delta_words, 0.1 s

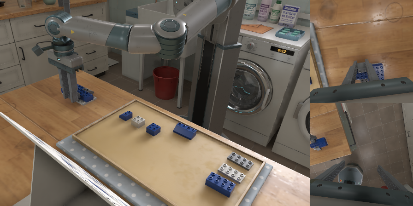R -386 276 1205, 0 100 0, -45 0 89, 128. L -283 501 820, 0 100 0, -80 0 60, 31. Base. Camera 1390, 2 53 85, 100 -4 0

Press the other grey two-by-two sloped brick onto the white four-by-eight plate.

R right 0 L down 4 away 3 tipaway 0 close 13 B500500500
